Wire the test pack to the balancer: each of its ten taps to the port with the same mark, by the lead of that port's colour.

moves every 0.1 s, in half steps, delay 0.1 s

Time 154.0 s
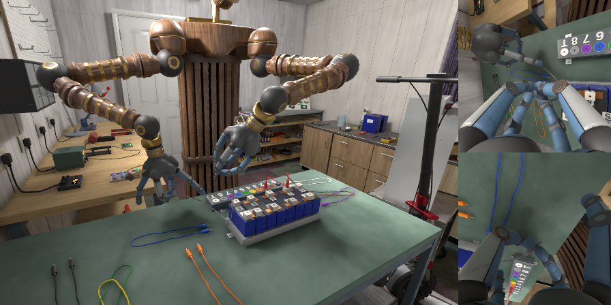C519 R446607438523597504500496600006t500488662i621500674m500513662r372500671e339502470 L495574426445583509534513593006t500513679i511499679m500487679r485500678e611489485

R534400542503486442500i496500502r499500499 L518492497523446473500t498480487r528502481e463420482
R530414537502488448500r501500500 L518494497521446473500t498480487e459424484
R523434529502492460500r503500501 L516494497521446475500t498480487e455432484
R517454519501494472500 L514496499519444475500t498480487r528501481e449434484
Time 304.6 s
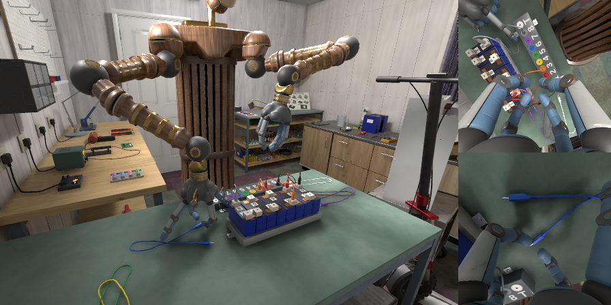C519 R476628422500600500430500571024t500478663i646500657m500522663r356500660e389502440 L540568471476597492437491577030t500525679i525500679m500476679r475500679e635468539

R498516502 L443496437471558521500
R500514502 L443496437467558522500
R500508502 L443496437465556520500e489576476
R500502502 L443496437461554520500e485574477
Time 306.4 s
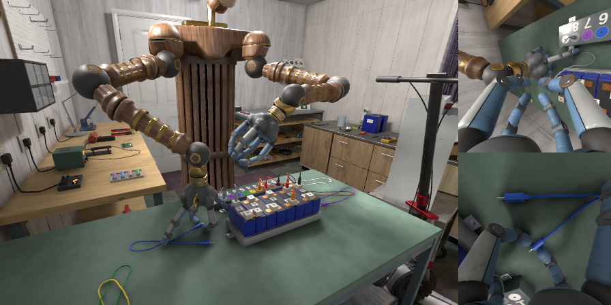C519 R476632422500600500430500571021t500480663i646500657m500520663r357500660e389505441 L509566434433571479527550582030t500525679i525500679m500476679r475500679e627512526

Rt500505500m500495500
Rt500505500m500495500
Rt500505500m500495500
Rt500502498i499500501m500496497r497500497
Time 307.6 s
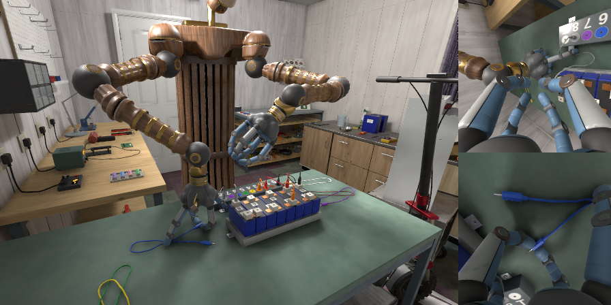C519 R476631422500600500429500571006t500488663i637500665m500513663r363500665e389505441 L509566434433571479527550582030t500525679i525500679m500476679r475500679e627512526

R498480502i492500505
R498454502
R494440498502514496500i492500505e480468503
R492436496504532492500i492500505r502500501e466472510
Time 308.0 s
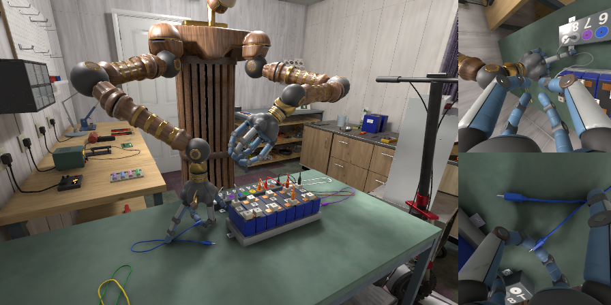C519 R476627422500600499429500571006t500488663i630500670m500513663r369500670e388502441 L509566433433571479527550582030t500525679i525500679m500476679r475500679e627512526

R488432493506548490500i492500505e455478516
R484430491507560488500i492500504e451482520
R483428489509566488500r503500501
R483428487511568487500i496500502r504500502
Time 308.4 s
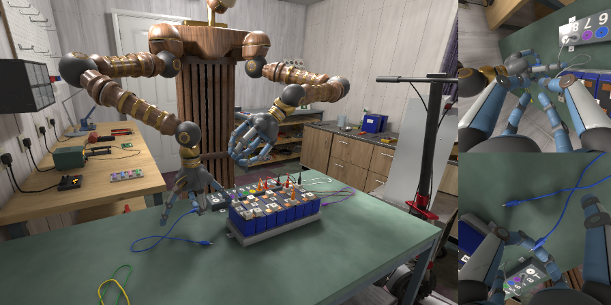C519 R474612420508600502458502591006t500488663i621500675m500513663r371500671e378496444 L509566434433571479527550582030t500525679i525500679m500476679r475500679e627512526

R483428487514566489500i496500501r505500503
R485428489516566489500i497500501r506500503e463486522
R488428491518566489500e463478522
R488426491520564489500e467484522
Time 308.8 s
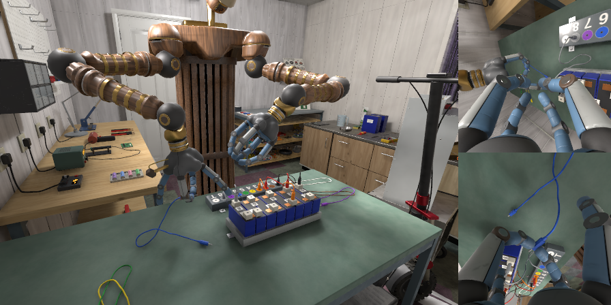C519 R471596417518598505509493599006t500488663i616500677m500513663r376500674e366492450 L509566434433571479527550582030t500525679i525500679m500476679r475500679e627512526

R490426492522564489500r504500501e469486521
R490426494522564491500e473480517
R492428498524564493500r504500502e479482517 Le496508496
R496426498526562491500e483478515
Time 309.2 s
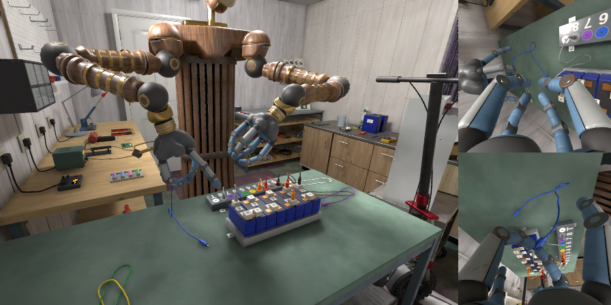C519 R468580415529595508555477580006t500488663i615500677m500513663r383500676e357487455 L509566434433571479527550582030t500525679i525500679m500476679r475500679e627512526

R498426498528562491500e481476517
R498424500530562493500e485474515
R498426502532560493500e489474513
R498426502534560492500e487472515
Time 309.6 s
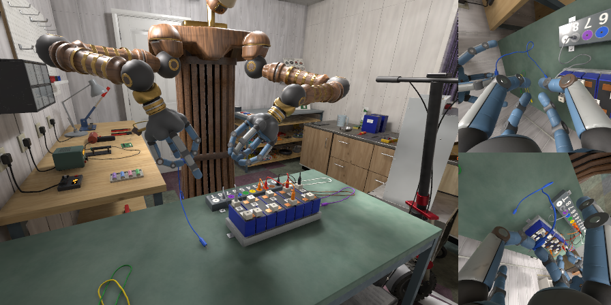C519 R468563414539591511583460539006t500488663i615500677m500513663r384500677e352480460 L509566434433571479527550583030t500525679i525500679m500476679r475500679e627512526

R500428502536558494500e492474510
R500430502536558494500e494472510
R502434504536556494500e493472512
R500438504536552494500e493474512
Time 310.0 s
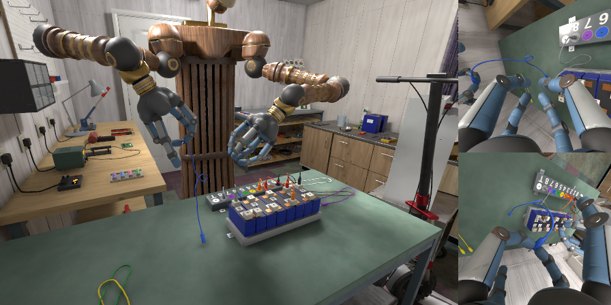C519 R467547414548586514587453486006t500488663i615500677m500513663r385500677e348472464 L509566433433571479527550582030t500525679i525500679m500476679r475500679e627512526

R500440502532544495500e498474508
R500442502528536497500e500476506
R500444504530534497500e500478506
R500444504530536497500e502474506
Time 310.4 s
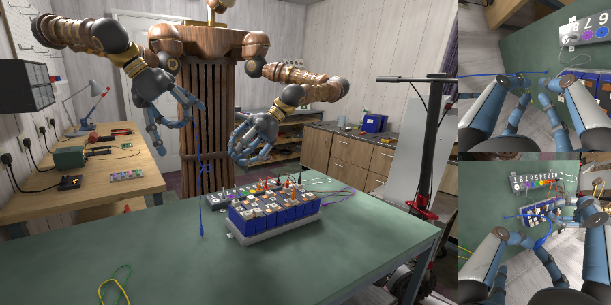C519 R468534414556581517574460446006t500488663i615500677m500513663r385500677e347464468 L509566434433571479527550582030t500525679i525500679m500476679r475500679e627512526

R502444504530536497500e500482506
R502442504532536499500e498500502
R500444502534538498500e496512500
R500444502536536496500e496518498
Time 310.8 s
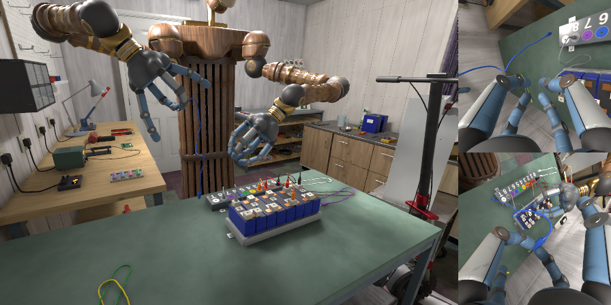C519 R468521415562576519554476420006t500488663i615500677m500513663r385500677e345460471 L509566434433571479527550582030t500525679i525500679m500476679r475500679e627512526

R500454504532530497500e498514498
R500464504524524499500e500514496
R498476502512514499500e498522494
R496490502e500524492
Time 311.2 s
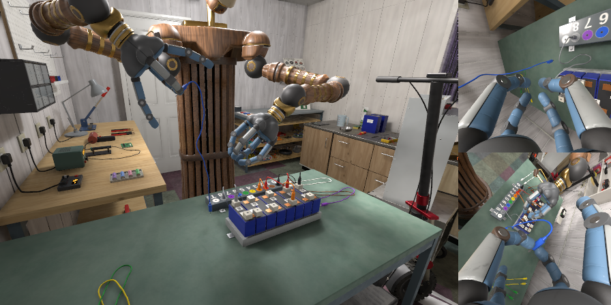C519 R467511414567571520533496406006t500488663i615500677m500513663r385500677e344462472 L509566433433571479527550582030t500525679i525500679m500476679r475500679e627512526

Re502520492
R500500504
hold
hold
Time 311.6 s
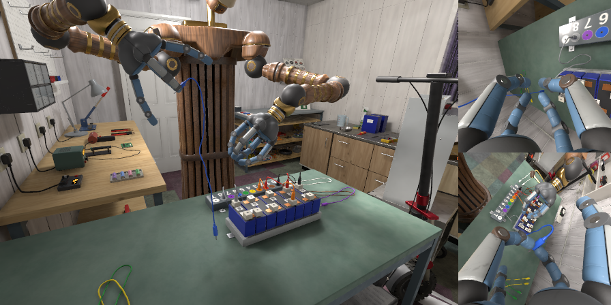C519 R467510414568571520531498405006t500488663i615500677m500513663r385500677e342465472 L509566433433571479527550582030t500525679i525500679m500476679r475500679e627512526

hold
hold
hold
R502498506
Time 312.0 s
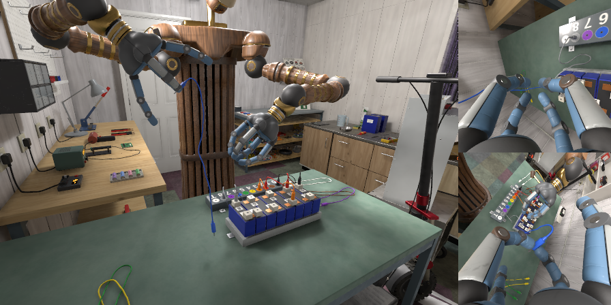C519 R467510414568571520531498405006t500488663i615500677m500513663r385500677e342465472 L509566434433571479527550582030t500525679i525500679m500476679r475500679e627512526

hold
hold
hold
R498498502
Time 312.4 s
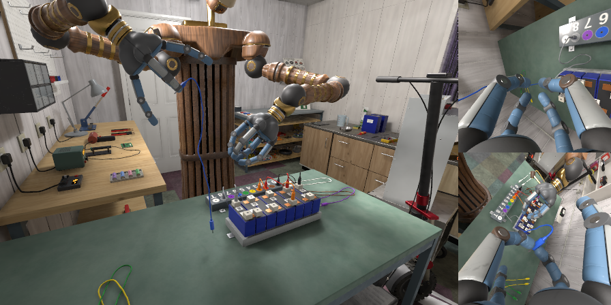C519 R467510415568571520531498405006t500488663i615500677m500513663r385500677e342465472 L509566433433571479527550582030t500525679i525500679m500476679r475500679e627512526

R494498502
R488498503
R484498503
R480498501
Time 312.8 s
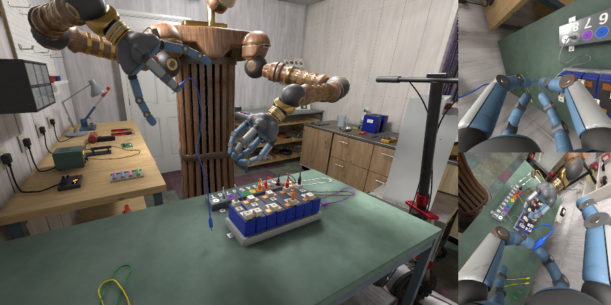C519 R465510414568571520531497405006t500488663i615500677m500513663r385500677e342465473 L509566433433571479527550582030t500525679i525500679m500476679r475500679e627512526

R476498501
R474498499
R472496499e496502504
R468496499e494502506
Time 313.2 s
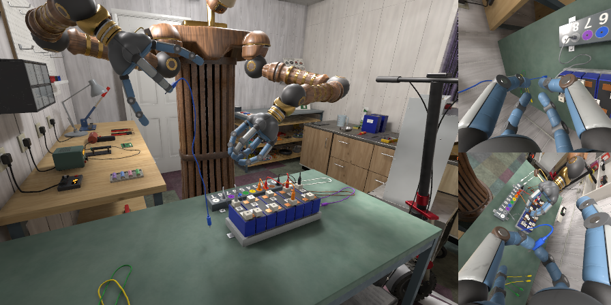C519 R460510413568571520531497405006t500488663i615500677m500513663r385500677e339467475 L509566434433571479527550582030t500525679i525500679m500476679r475500679e627512526

R462498500e492504508
R458498498e492506508
R458498498e492508508
R460498500e492508508
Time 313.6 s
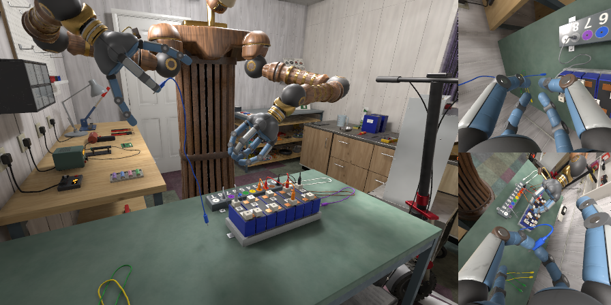C519 R451510412568571520531497405006t500488663i615500677m500513663r385500677e336467479 L509566434433571479527550582030t500525679i525500679m500476679r475500679e627512526

R460498500e494506506
R460498498e494506506
R460498498e494506506
R464498500
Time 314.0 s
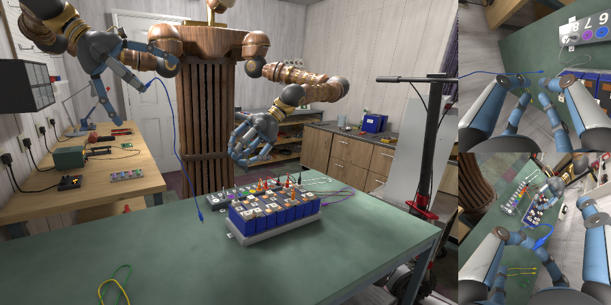C519 R442510411568571520531497405006t500488663i615500677m500513663r385500677e333469482 L509566433433571479527550582030t500525679i525500679m500476679r475500679e627512526

R470498499
R474498499
R476498501
R480498501
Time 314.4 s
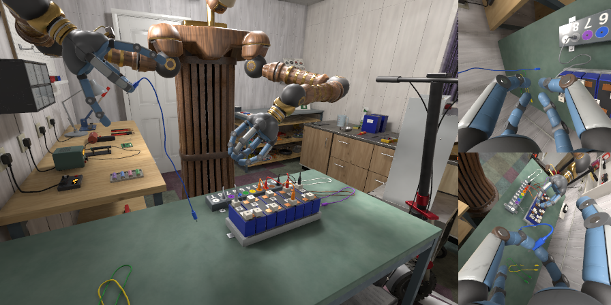C519 R434510410568571520531497405006t500488663i615500677m500513663r385500677e331470485 L509566434433571479527550582030t500525679i525500679m500476679r475500679e627512526

R484498501e504500494
R488498503e504494496
R492498502
R494496502
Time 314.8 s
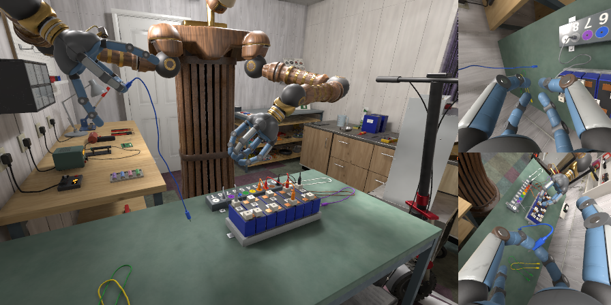C519 R430510409568571520531498405006t500488663i615500677m500513663r385500677e330470486 L509566433433571479527550582030t500525679i525500679m500476679r475500679e627512526

R494498502
R496498504
hold
hold
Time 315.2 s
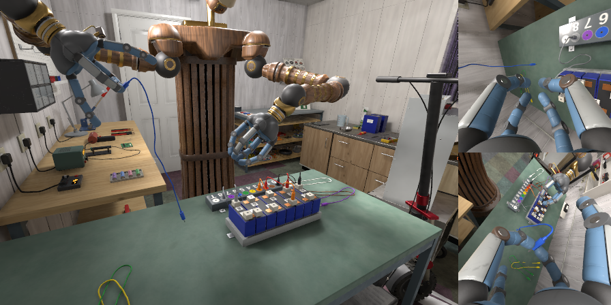C519 R429510409568571520531497405006t500488663i615500677m500513663r385500677e330470487 L509566433433571479527550582030t500525679i525500679m500476679r475500679e627512526

hold
hold
hold
hold
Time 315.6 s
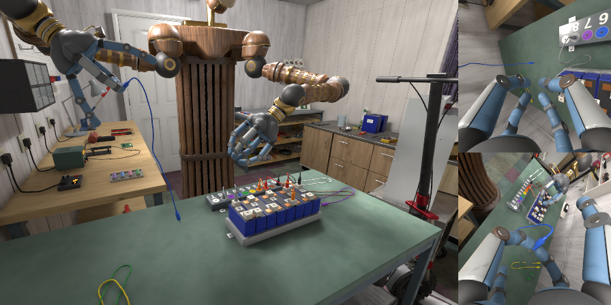C519 R429510409568571520531497405006t500488663i615500677m500513663r385500677e330470487 L509566433433571479527550582030t500525679i525500679m500476679r475500679e627512526

hold
hold
hold
hold
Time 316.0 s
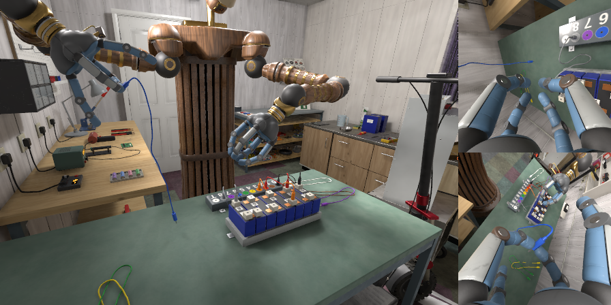C519 R429510409568571520531498405006t500488663i615500677m500513663r385500677e330470487 L509566433433571479527550582030t500525679i525500679m500476679r475500679e627512526

hold
hold
hold
hold
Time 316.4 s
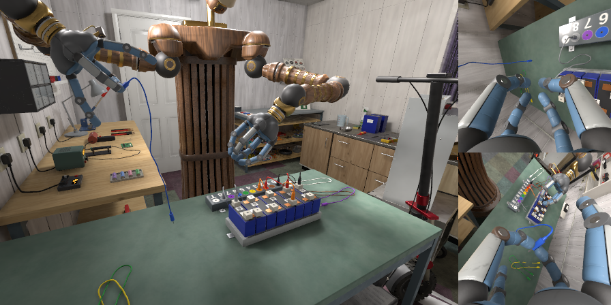C519 R429510409568571520531498405006t500488663i615500677m500513663r385500677e330470487 L509566433433571479527550582030t500525679i525500679m500476679r475500679e627512526

hold
hold
hold
hold
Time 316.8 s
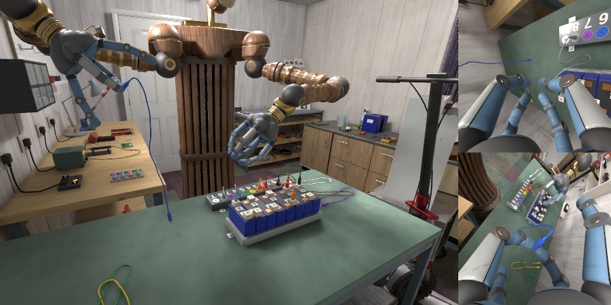C519 R429510409568571520531498405006t500488663i615500677m500513663r385500677e330470487 L509566433433571479527550582030t500525679i525500679m500476679r475500679e627512526

hold
hold
hold
hold
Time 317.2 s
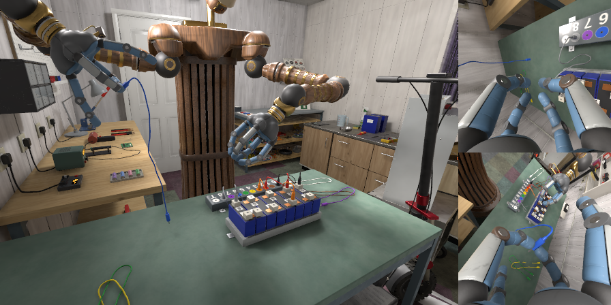C519 R429510409568571520531498405006t500488663i615500677m500513663r385500677e330470487 L509566433433571479527550582030t500525679i525500679m500476679r475500679e627512526

hold
hold
hold
hold
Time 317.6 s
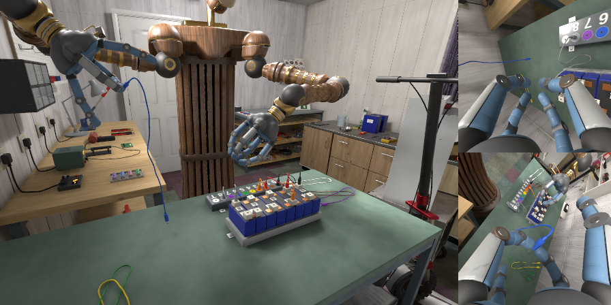C519 R429510409568571520531498405006t500488663i615500677m500513663r385500677e330470487 L509566433433571479527550582030t500525679i525500679m500476679r475500679e627512526

hold
hold
hold
hold
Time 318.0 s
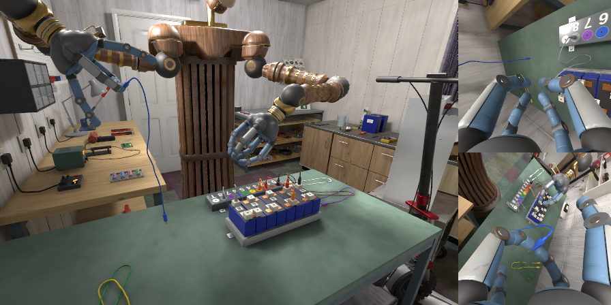C519 R429510409568571520531498405006t500488663i615500677m500513663r385500677e330470487 L509566433433571479527550582030t500525679i525500679m500476679r475500679e627512526

hold
hold
hold
hold
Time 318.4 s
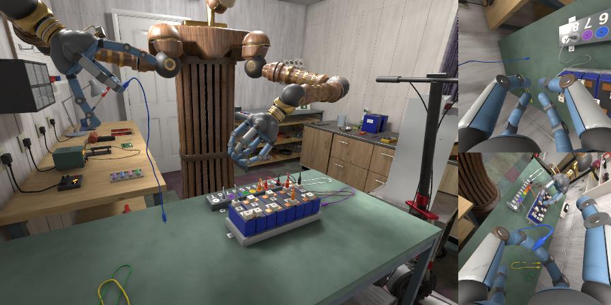C519 R429510409568571520531498405006t500488663i615500677m500513663r385500677e330470487 L509566433433571479527550582030t500525679i525500679m500476679r475500679e627512526

hold
hold
hold
hold
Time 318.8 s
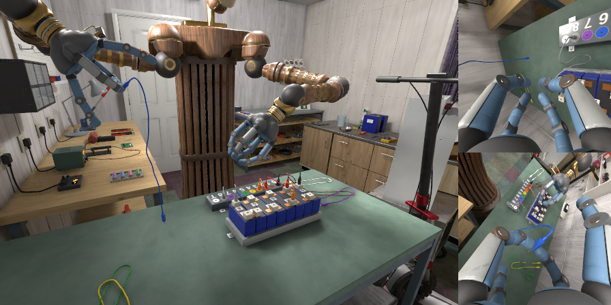C519 R429510409568571520531498405006t500488663i615500677m500513663r385500677e330470487 L509566433433571479527550582030t500525679i525500679m500476679r475500679e627512526

hold
hold
hold
hold
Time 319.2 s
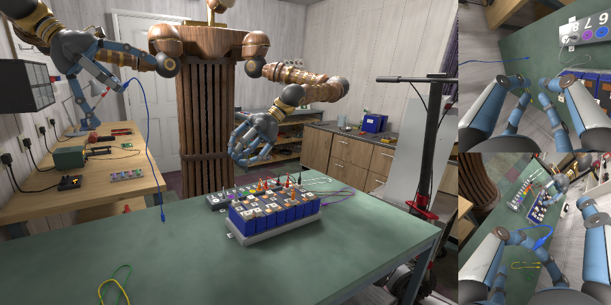C519 R429510409568571520531498405006t500488663i615500677m500513663r385500677e330470487 L509566433433571479527550582030t500525679i525500679m500476679r475500679e627512526

R510518506 L484510499500500502500
R520538509 L466524494
R524548509502500500500e505524486 L451534490e466516464
R524548509e505520486 L447536486e464512462
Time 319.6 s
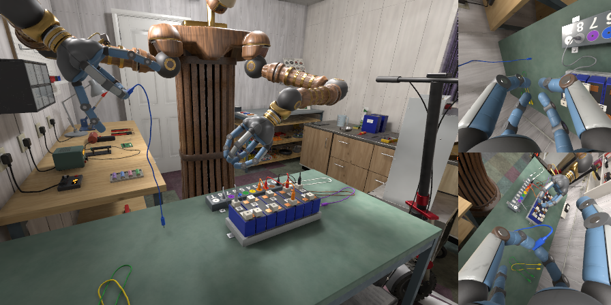C519 R431516410568571520531498405006t500488663i615500677m500513663r385500677e330473486 L504570432432571479526550583030t500525679i525500679m500476679r475500679e624515524

R527548511e505524486 L453530490e466516468
R531550513e505526486 L468520494e475514477
R543566516e507534482 L484510501e485508487
R553582520e511542477 Le494506496
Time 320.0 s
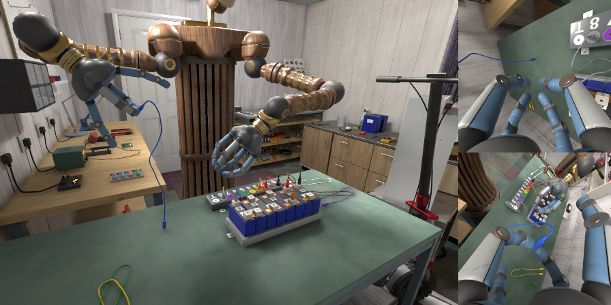C519 R437528412568570521531499405006t500488663i615500677m500513663r385500677e330477484 L495576429432571479527550583030t500525679i525500679m500476679r475500679e618517517

R559594519e517548471
R561600519e519550469
R563602519e521554471
R563600519e526554467
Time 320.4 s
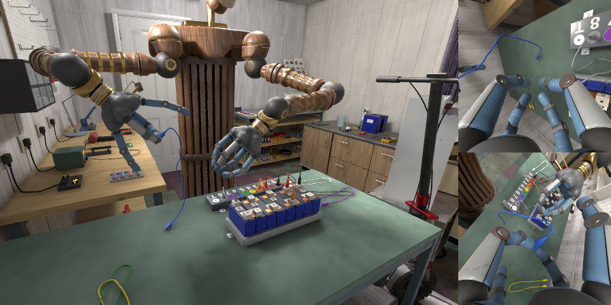C519 R450550416568570521531499405006t500488663i615500677m500513663r385500677e333487480 L495576429432571479526550583030t500525679i525500679m500476679r475500679e617518517

R563600523500500502500e530552465
R563600521e532556466
R561588519e533548468
R559578519e535540468
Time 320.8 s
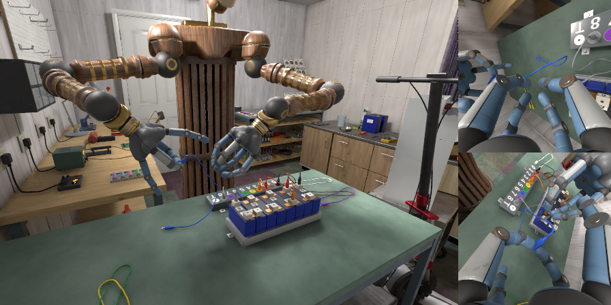C519 R464572420567570522532499405006t500488663i615500677m500513663r385500677e339499473 L495576429432571479526550583030t500525679i525500679m500476679r475500679e617517517

R559568519e537540468
R559558519e535532470
R559542521e537522468
R559520521e535508468
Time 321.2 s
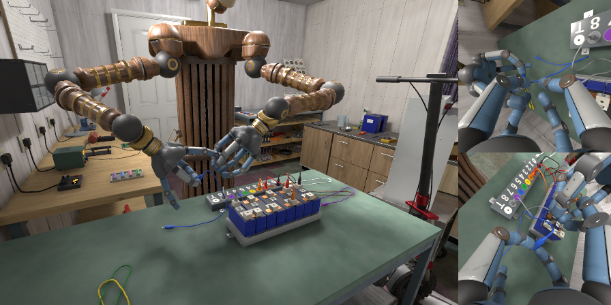C519 R477587424567571522531500405006t500488663i615500677m500513663r385500677e346508467 L495576429432571479526550583030t500525679i525500679m500476679r475500679e617518517

R553494520e531496471
R545472516e523484475
R537464514e519482479
R533464512e517482481
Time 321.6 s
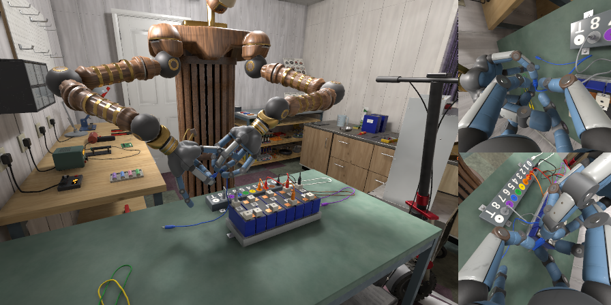C519 R488585428567571522531499405006t500488663i615500677m500513663r385500677e352506462 L495576429432571479526550583030t500525679i525500679m500476679r475500679e617517516

R520476509e513492487
Re508502494
hold
hold
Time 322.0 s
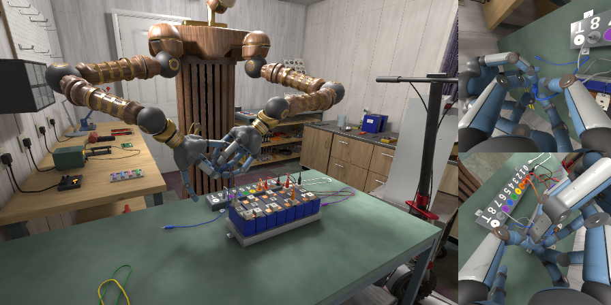C519 R492582429567571521531499405006t500488663i615500677m500513663r385500677e354503459 L495576429432571479526550583030t500525679i525500679m500476679r475500679e617517516

hold
hold
hold
L502500504
hold
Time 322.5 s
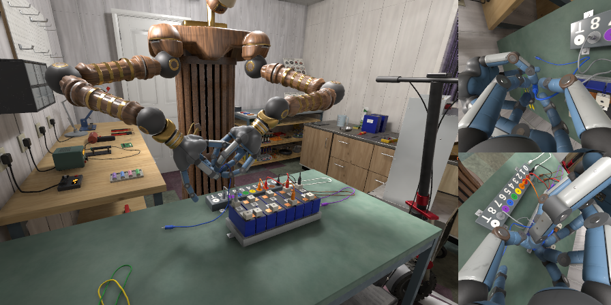C519 R491582429567571522531499405006t500488663i615500677m500513663r385500677e354503459 L495576429432571479526550583030t500525679i525500679m500475679r475500679e617518516

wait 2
Lt500495500i495500500m500505500r505500500
hold
Lt500495500i495500500m500506500r505500500
Lt500495500i495500500m500507499r506500500
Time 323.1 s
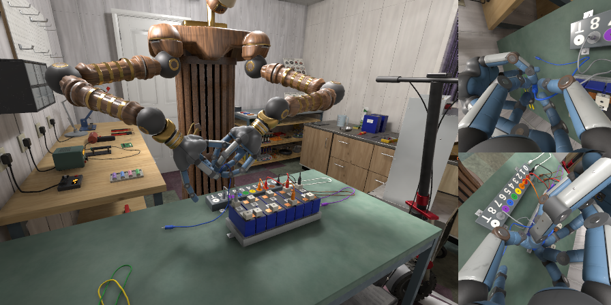C519 R491582429567571522531499405006t500488663i615500677m500513663r385500677e354504459 L495576429432571479526550583025t500521679i522500679m500477680r478500679e617518517

Lt500495500i495500500m500507499r505500500
Lt500495500i494500500m500507499r506500500
Lt500497500i493500499m500507499r506500499
Lt500501500i493500499m499507499r506500500
